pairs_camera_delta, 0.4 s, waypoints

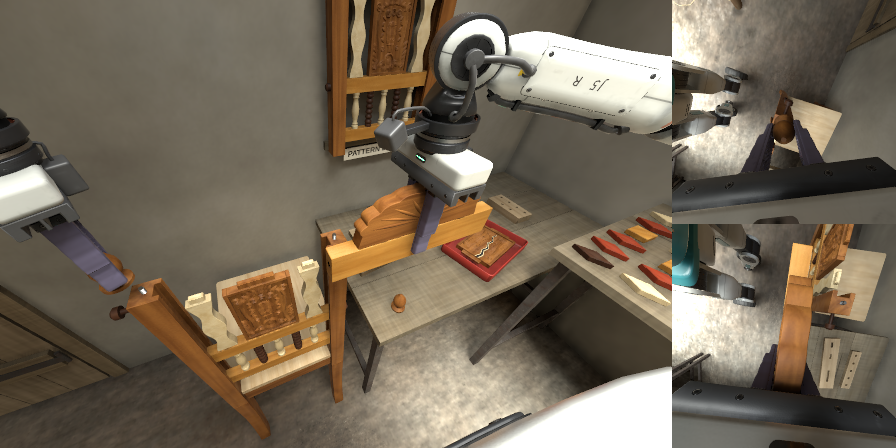R 130 25 413, 1 75 66, -38 -61 70, 23. L -325 67 349, 1 75 66, -76 -42 49, 35. Base. Head -20 41. Camera 695, 0 -75 -66

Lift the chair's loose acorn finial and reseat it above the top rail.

R: position x=-104 y=-4 z=-8 rotation rx=+0.2 ry=-0.3 rz=+0.3 grip=-10 | L: position x=-50 y=+13 z=-15 rotation rx=-0.1 ry=+0.0 rz=+0.0 grip=-11 | base forward=+0 left=+0 turn_left=+0.0
